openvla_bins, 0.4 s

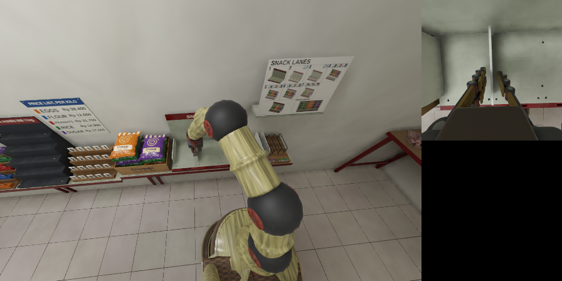R -100 69 1015, -3 37 93, 100 -7 7, 29. Base. Head -6 53. Camera 1789, 0 -60 -80

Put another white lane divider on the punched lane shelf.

129 120 104 128 128 128 56 128 128 128 128 128
